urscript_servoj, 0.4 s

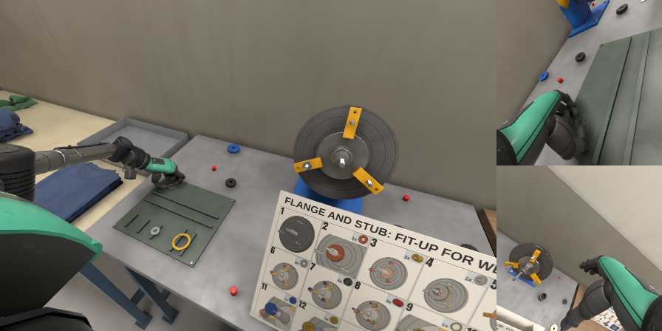R joints 126 35 -72 81 -95 106 -136, 473 -152 594, 0 0 -100, 100 0 0, 96, tips 15 -12 123, 21 106 124, 4 106 125, -13 107 122, -28 104 102. L joints 58 69 -88 51 145 -49 -87, 458 534 -4, 0 0 -100, -77 64 0, 11, tips 18 -28 106, 18 -64 107, 6 -44 69, -10 -40 61, -21 -40 56. Torso joints 364. Base. Head 26 39. Camera 88 36 565, 68 33 -65, 43 -90 -1
servoj([2.1907, 0.6145, -1.2545, 1.4089, -1.6614, 1.8459, -2.3660]) # right
rq_move(0) # right
set_thumb([0.015, -0.012, 0.123]) # right
set_index([0.021, 0.106, 0.124]) # right
set_middle([0.004, 0.106, 0.125]) # right
set_ring([-0.013, 0.107, 0.122]) # right
set_little([-0.028, 0.104, 0.102]) # right
servoj([1.0183, 1.2026, -1.5414, 0.8874, 2.5234, -0.8542, -1.5237]) # left
rq_move(227) # left
set_thumb([0.018, -0.028, 0.106]) # left
set_index([0.018, -0.064, 0.107]) # left
set_middle([0.006, -0.044, 0.069]) # left
set_ring([-0.010, -0.040, 0.061]) # left
set_little([-0.021, -0.040, 0.056]) # left
set_torso([0.364])
set_base([0.000, 0.000, 0.0000])
set_head([0.4465, 0.6841])

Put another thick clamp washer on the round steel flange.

servoj([2.1911, 0.6166, -1.2536, 1.4111, -1.6607, 1.8466, -2.3655]) # right
servoj([1.0540, 1.2774, -1.5358, 1.0129, 2.4659, -0.8308, -1.4762]) # left
rq_move(255) # left
set_thumb([0.018, -0.032, 0.105]) # left
set_index([0.019, -0.058, 0.106]) # left
set_middle([0.006, -0.044, 0.068]) # left
set_ring([-0.011, -0.041, 0.060]) # left
set_little([-0.022, -0.041, 0.054]) # left
set_base([0.000, 0.000, -0.0001])
